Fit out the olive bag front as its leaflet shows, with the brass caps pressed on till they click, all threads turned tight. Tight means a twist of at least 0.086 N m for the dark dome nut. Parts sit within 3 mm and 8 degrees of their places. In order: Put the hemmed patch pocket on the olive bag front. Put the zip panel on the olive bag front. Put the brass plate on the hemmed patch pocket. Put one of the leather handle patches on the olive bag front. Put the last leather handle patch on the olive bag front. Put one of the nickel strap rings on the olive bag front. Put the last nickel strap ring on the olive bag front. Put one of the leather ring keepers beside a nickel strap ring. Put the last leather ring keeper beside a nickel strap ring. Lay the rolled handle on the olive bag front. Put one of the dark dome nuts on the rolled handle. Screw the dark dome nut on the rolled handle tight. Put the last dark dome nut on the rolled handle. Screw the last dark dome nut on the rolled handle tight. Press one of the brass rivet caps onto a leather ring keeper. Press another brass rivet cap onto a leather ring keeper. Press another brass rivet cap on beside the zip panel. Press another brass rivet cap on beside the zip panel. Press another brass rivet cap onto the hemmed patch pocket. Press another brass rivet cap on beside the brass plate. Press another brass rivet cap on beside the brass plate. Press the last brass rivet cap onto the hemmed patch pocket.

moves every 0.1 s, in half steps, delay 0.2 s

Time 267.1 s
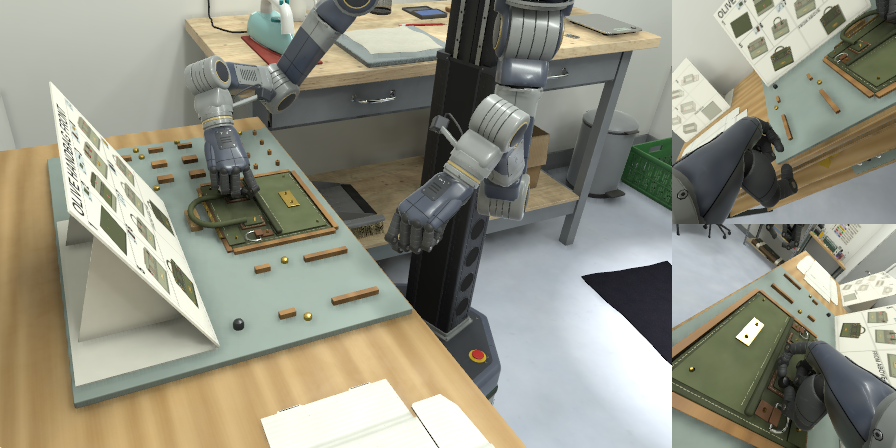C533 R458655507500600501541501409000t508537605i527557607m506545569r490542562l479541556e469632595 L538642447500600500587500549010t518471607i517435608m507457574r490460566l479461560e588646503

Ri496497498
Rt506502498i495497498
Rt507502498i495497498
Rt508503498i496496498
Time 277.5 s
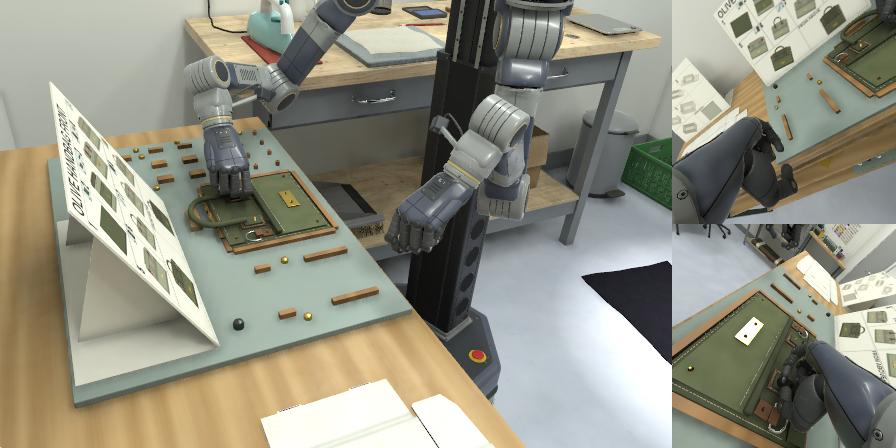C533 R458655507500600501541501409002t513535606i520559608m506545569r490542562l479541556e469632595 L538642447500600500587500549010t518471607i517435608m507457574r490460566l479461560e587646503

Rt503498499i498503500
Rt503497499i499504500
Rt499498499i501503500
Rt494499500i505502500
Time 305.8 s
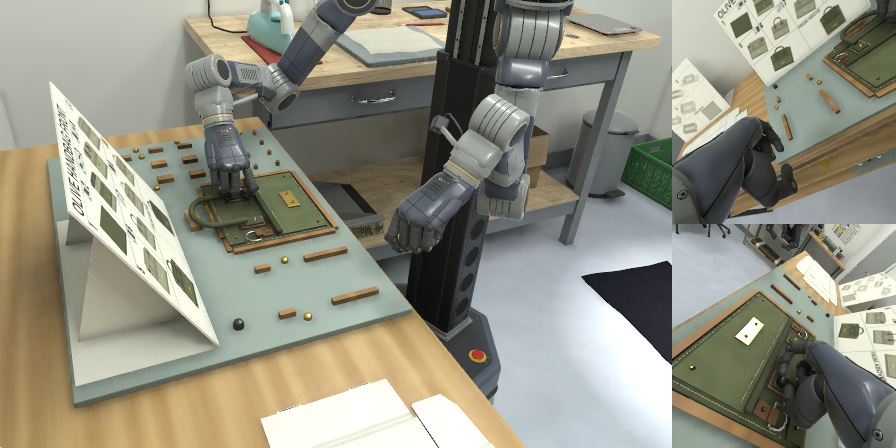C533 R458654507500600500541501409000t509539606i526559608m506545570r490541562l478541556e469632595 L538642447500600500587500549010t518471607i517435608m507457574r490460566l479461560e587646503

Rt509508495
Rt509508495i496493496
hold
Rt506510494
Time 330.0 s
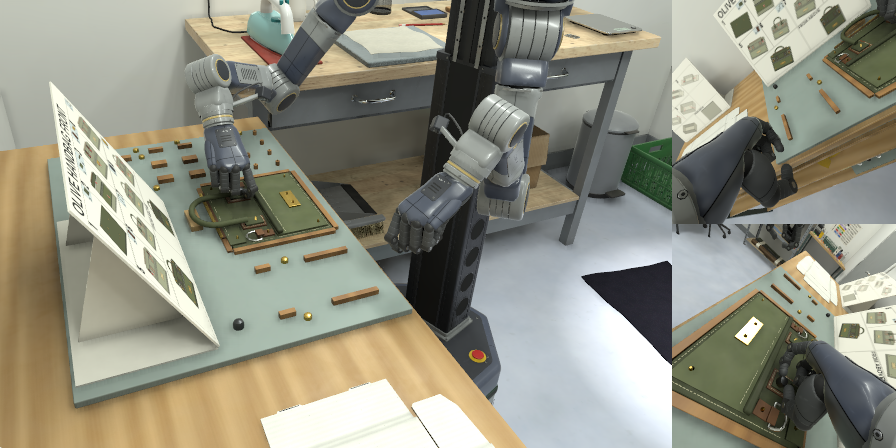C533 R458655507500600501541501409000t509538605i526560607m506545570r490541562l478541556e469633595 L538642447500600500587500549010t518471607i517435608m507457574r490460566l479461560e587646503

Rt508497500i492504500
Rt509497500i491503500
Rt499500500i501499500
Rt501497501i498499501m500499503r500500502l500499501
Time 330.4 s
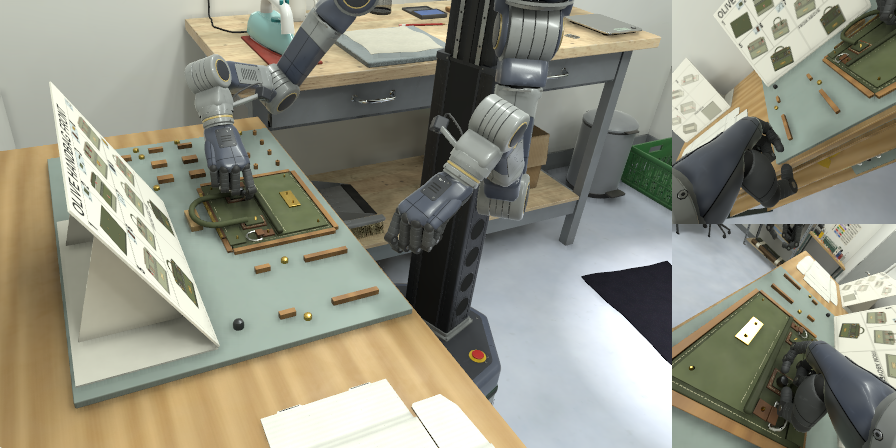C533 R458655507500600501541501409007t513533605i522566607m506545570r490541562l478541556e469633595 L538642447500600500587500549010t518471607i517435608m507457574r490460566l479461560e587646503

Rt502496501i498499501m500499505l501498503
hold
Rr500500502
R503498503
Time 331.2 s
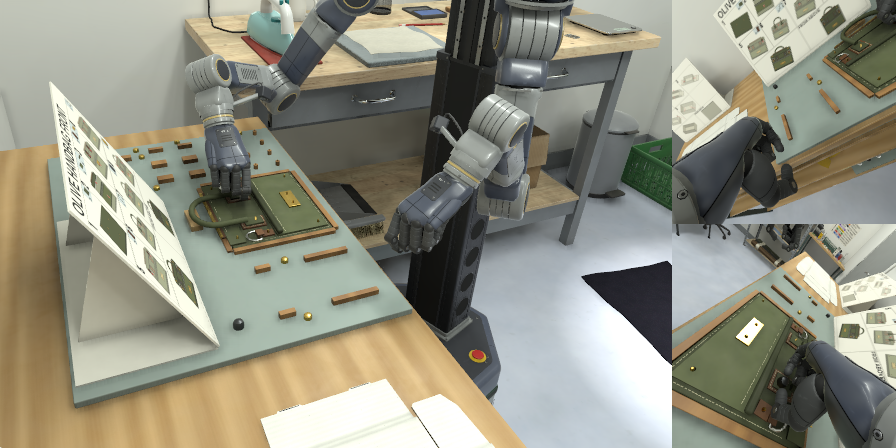C533 R458654507500600500541500409011t517529606i518566608m506544574r490540566l479539559e470633596 L538642447500600500587500549010t518471607i517435608m507457574r490460566l479461560e587646503

hold
Ri501494500
Ri501494500
Rt500497500i500498499
Rt501501498i501496497m500500498r500500499l500500499
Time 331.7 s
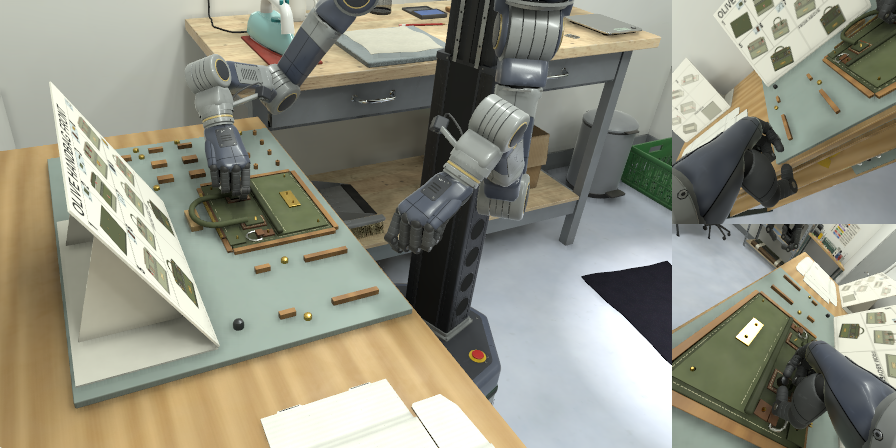C533 R458654507501600500541500409005t517533607i518561609m506544574r490540566l479539559e470633596 L538642447500600500587500549010t518471607i517435608m507457574r490460566l479461560e587646503

Rt501504497i501494495m500500497r500500497l500500497
Rt501506497i502493496
Rt500506498i501492497m500500497r500500497
Rm500500497r499500497l501501498
Rm500500497l501501498
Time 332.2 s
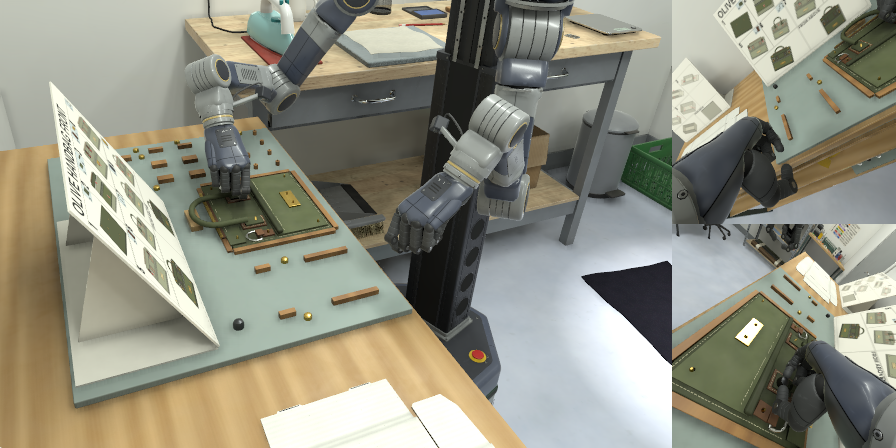C533 R458654507500600500541500409004t518533605i518560607m507544572r491540563l479539557e470633595 L538642447500600500587500549010t518471607i517435608m507457574r490460566l479461560e588646503

R502500504m500500497r500500497l501501498
Rm500500497r500501497l500500498
hold
Rt501506497m500500497r500501497l500500498
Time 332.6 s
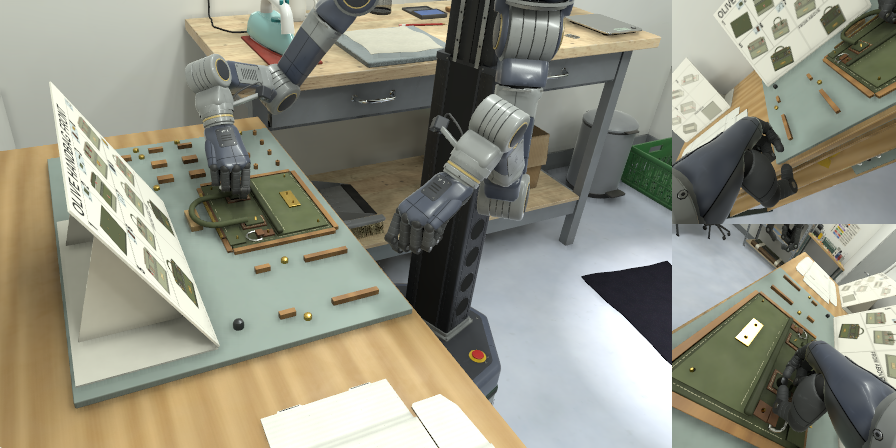C533 R458654507500600500541500409004t517533606i518560608m507544568r490540560l479540554e470633596 L538642447500600500587500549010t518471607i517435608m507457574r490460566l479461560e587646503

hold
hold
Ri502491495m500501498r499501499l500501499
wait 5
Ri501494497m500500501r500500501l500500501
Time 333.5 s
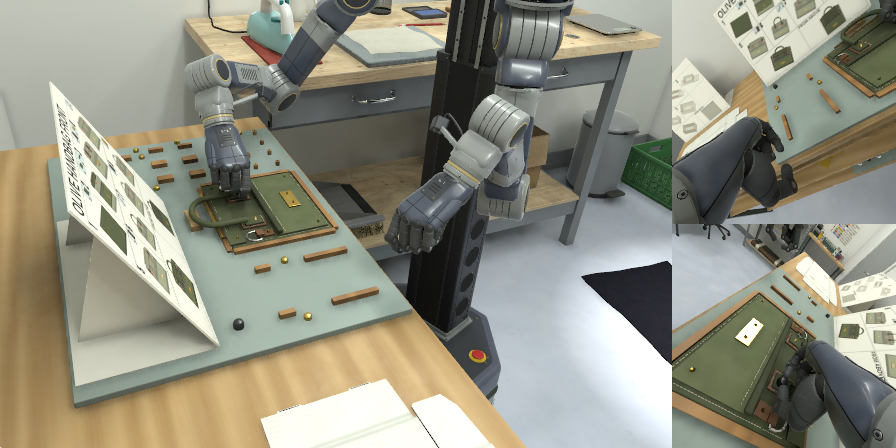C533 R458654507500600500541500409004t518533606i518560608m507545563r490542556l478541551e470633596 L538642447500600500587500549010t518471607i517435608m507457574r490460566l479461560e587646503

Rt500500499i500503499m500500502r500499502
Rt500498500i501505500m500500503l500499502
Rt497498500i503504500r500499502l501499502
Rt493499501i507500501m500500502r500500502
Rt490501500i510497500m500500502r500500502l501500502
Rt490502500i508496500r500500502
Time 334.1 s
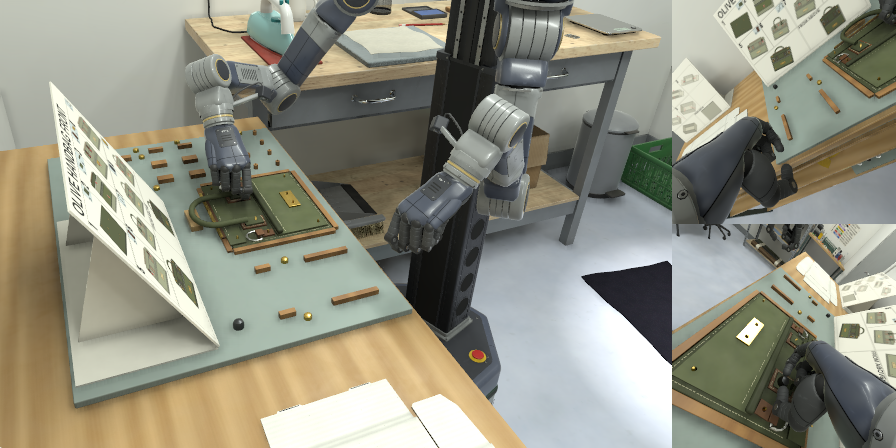C533 R458655508501600500541500409008t516532605i520565608m507545566r490541559l478540554e470633596 L538642447500600500587500549010t518471607i517435608m507457574r490460566l479461560e587646503

Rt496504499i503494499m500500502
Rt503508499i497492498r500500501l500500501
Rt507511497i494489496r500500501
Rt508508498
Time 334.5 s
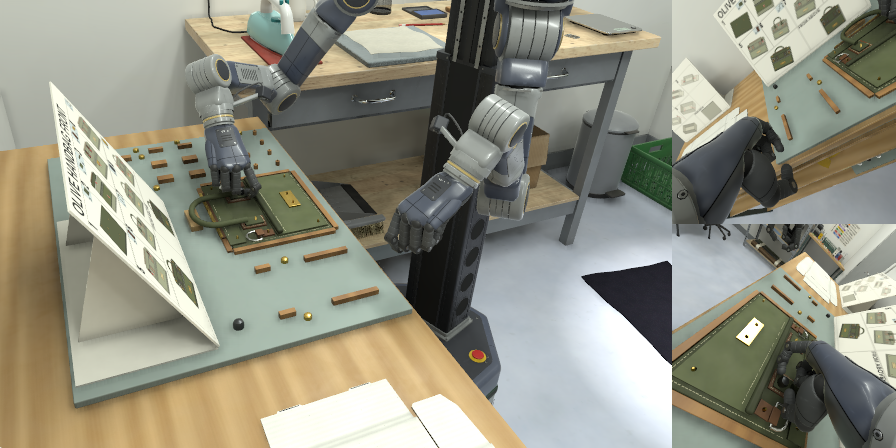C533 R458655507501600500541500409002t506535605i529559608m507545568r490541561l479540555e470633596 L538642447500600500587500549010t518471607i517435608m507457574r490460566l479461560e587646503

Ri495492496m500500501
Rt508506497
Rt508506496i494492495
Rt509506496i495492495r500500501l501500501
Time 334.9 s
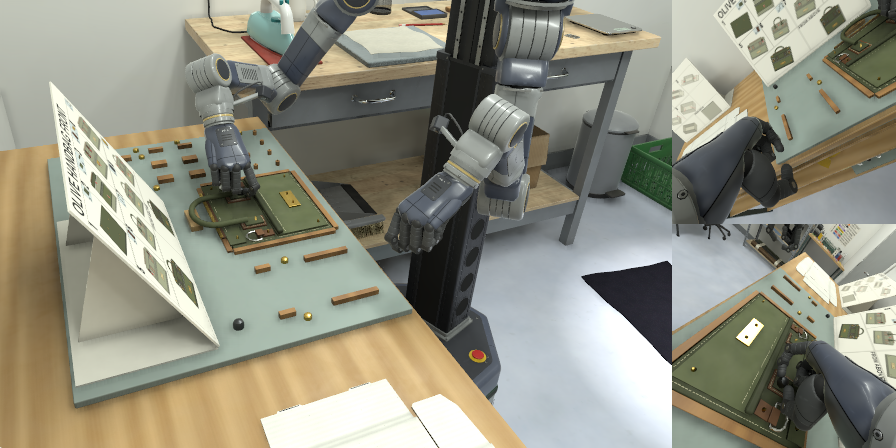C533 R458654507501600500541500409000t509537606i527558609m507545569r490541562l478540556e470633596 L538642447500600500587500549010t518471607i517435608m507457574r490460566l479461560e588646503

Rt509507495i495492494
Rt509508495i496492495
Rt509509495
hold
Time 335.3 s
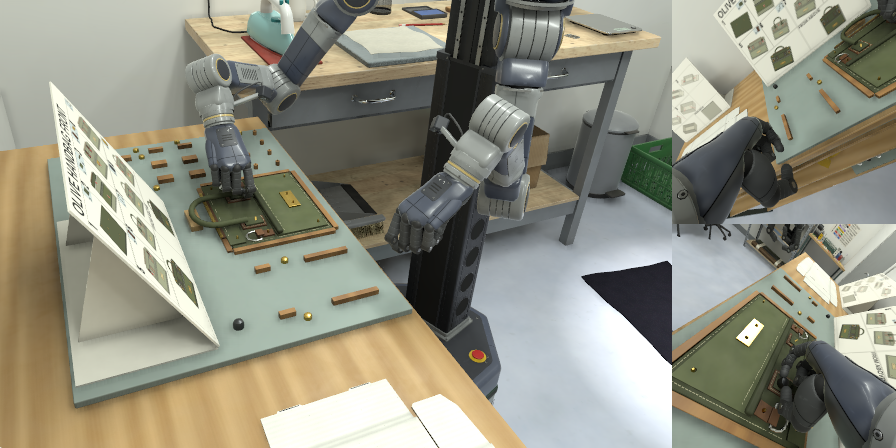C533 R458654507501600500541500409003t512535606i522560609m507545569r490541562l479540557e470633596 L538642447500600500587500549010t518471607i517435608m507457574r490460566l479461560e588646503

Rt505508496
Rt503504497i500496497
Rt503499499i499502499
Rt503497499i499505499
Rt502497500
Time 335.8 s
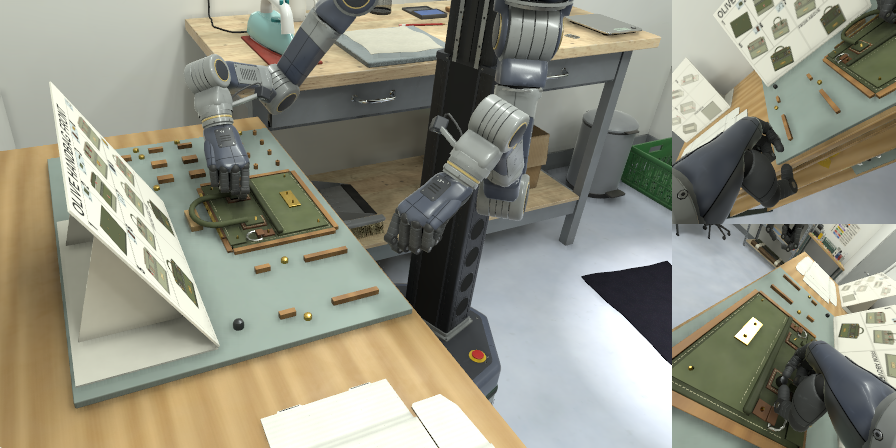C533 R458655507500600500541500409003t516534606i518560609m507545569r490541563l479540557e469633596 L538642447500600500587500549010t518471607i517435608m507457574r490460566l479461560e587646503

Ri500502500
hold
Rt499499500i501500500
Rt500499500i500500499
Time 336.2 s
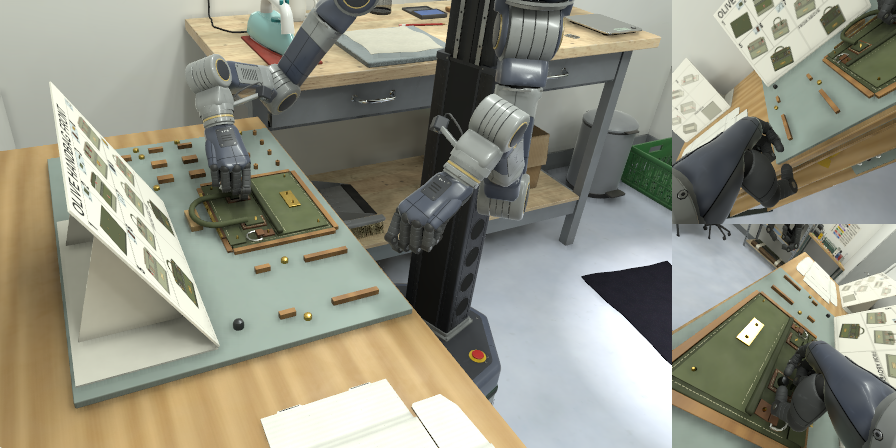C533 R458655507501600500541500409009t519531605i518565608m507545569r490541563l479540557e470633596 L538642447500600500587500549010t518471607i517435608m507457574r490460566l479461560e587646503

Rt499498501m500499504r500500502l500499501
Rt499498501r500499503l500500502
R501498502500498500500m500499504l500500502
R502500499498480501500r500500502l500500502
R502500499499458503500r500500501
R502498499501446502500
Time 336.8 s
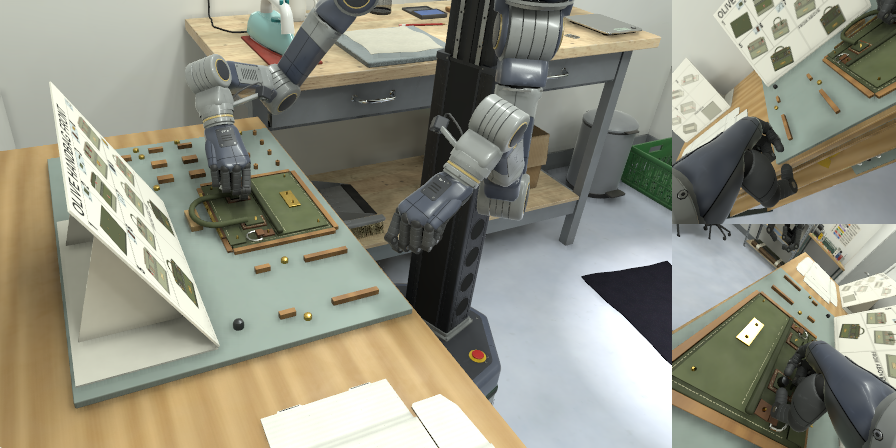C533 R458654507501600500541500409010t518529606i518565607m507544573r490540565l479540558e470633596 L538642447500600500587500549010t518471607i517435608m507457574r490460566l479461560e588646503

R502498499500446500500
R503498501500464500500
R503498501500486500500
hold
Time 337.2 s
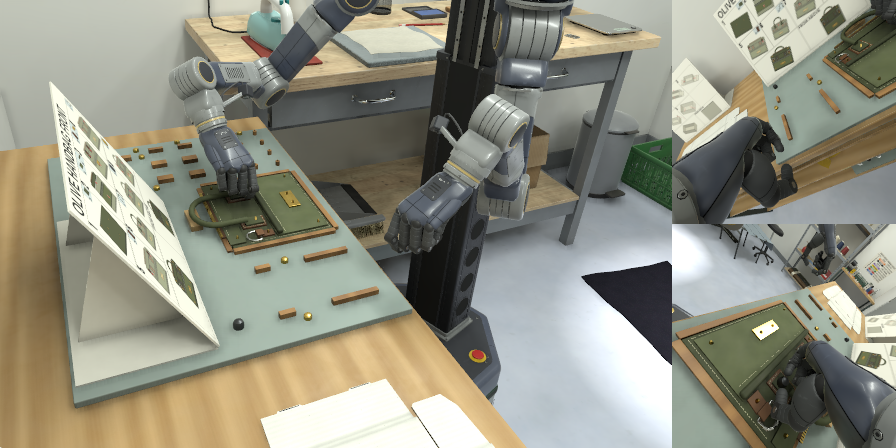C533 R458655507500600500571500430010t517529606i518565607m507543574r490540566l478540560e463627591 L538642447500600500587500549010t518471607i517435608m507457574r490460566l479461560e587646503

hold
R501500502t500502500i500498500
Rt500505500i500496500
hold
Ri500496500
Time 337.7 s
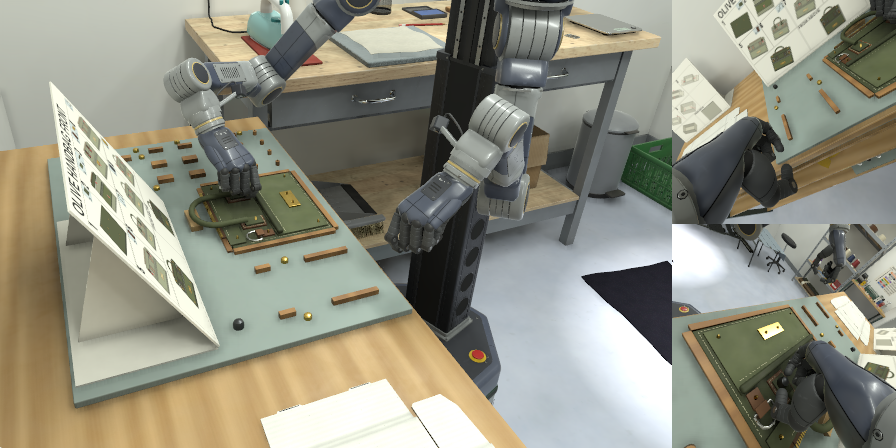C533 R459655507500600500576500435010t517529606i518565607m507543574r490540566l478540560e462626589 L538642447500600500587500549010t518471607i517435608m507457574r490460566l479461560e587646503

Rt500497500
Rt501502498i501495498m500500499r500500499l501500499
Rt501510495i502490494m500500497r500500497l501500497
Rt502517492i503485491
Rm500500497r500500497
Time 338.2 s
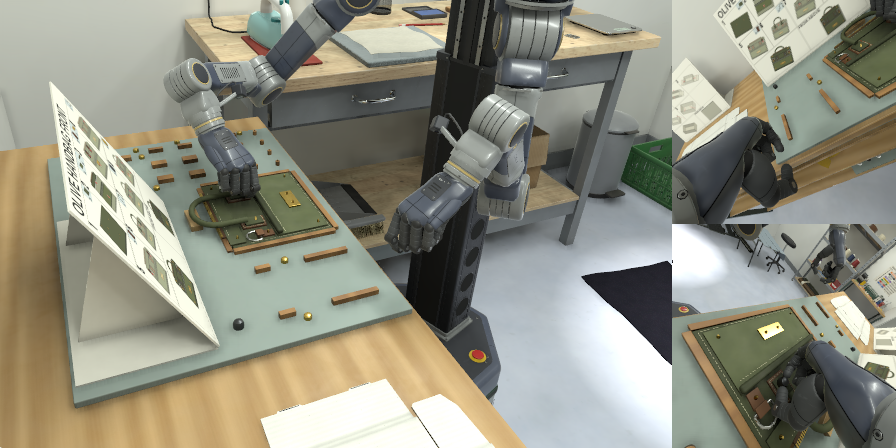C533 R459655507500600500576500435005t518532606i518560607m507543574r490540566l479540559e462626589 L538642447500600500587500549010t518471607i517435608m507457574r490460566l479461560e587646503

R501498502500510500500t502516492i503483491m500500497r500500497l500500498
R502500504500524500500i501483490m500500497l500500498
R502500504500532500500i501484490m500500497r500500497l500500498
R501500502500532500500m500500497r500500497l501501498e518516520
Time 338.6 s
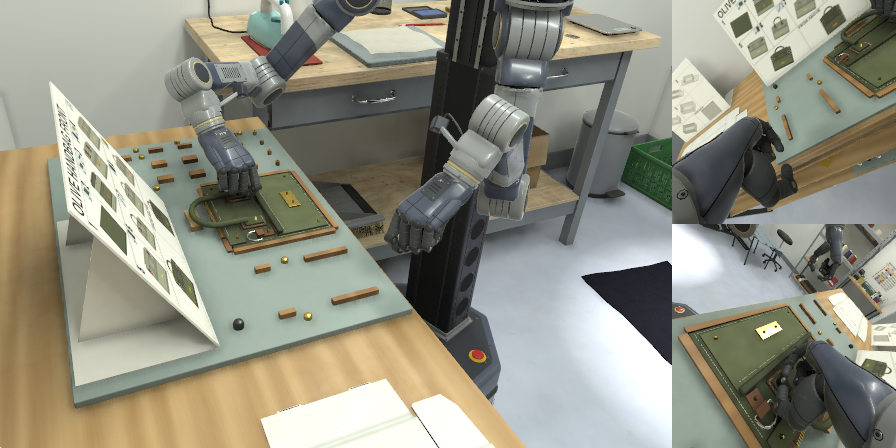C533 R458654507500600500573500432004t518533606i521560608m507544570r490540562l479540556e462626590 L538642447500600500587500549010t518471607i517435608m507457574r490460566l479461560e587646503

R499500503500532500500t504516491i504484490m500500497l501501498
R499500503500532500500m500500497r500501497l500501498
R502502504498532501500m500500497l500500498
R502502504498534501500
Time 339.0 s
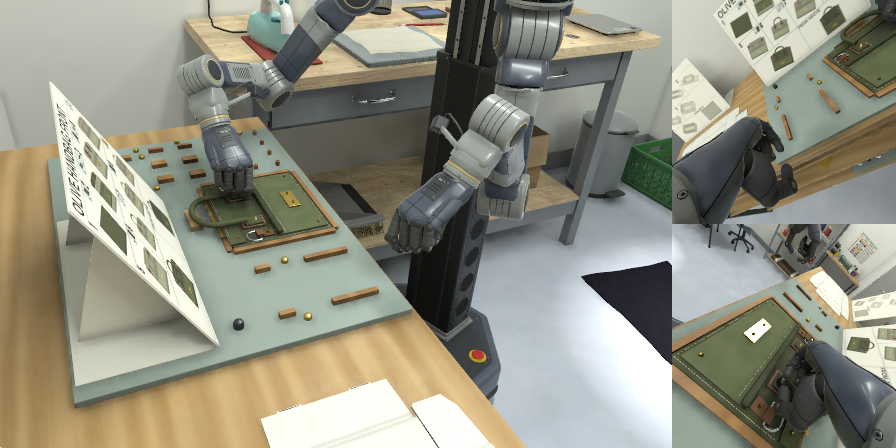C533 R458654507500600500552500415003t516534606i518560608m507544566r490540559l479541553e466630594 L538642447500600500587500549010t518471607i517435608m507457574r490460566l479461560e587646503

R502502504500534500500m500501498r500501499l500501498
R502502504500532500500
R503502503500532500500
R503502503500532500500m500501500r499501499
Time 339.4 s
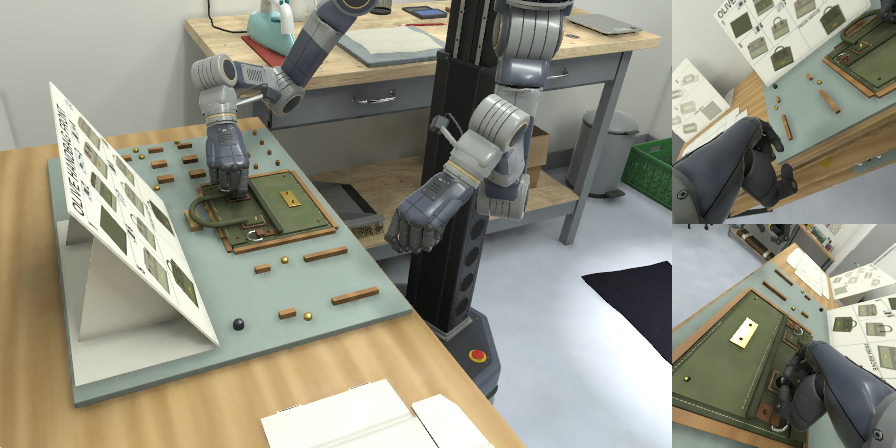C533 R458654507500600499529500404003t515534606i518560608m507544563r490541557l478541551e472634596 L538642447500600500587500549010t518471607i517435608m507457574r490460566l479461560e587646503

R503502503502532499500
R505502502502530499500e520510504
R505502502500520500500
hold
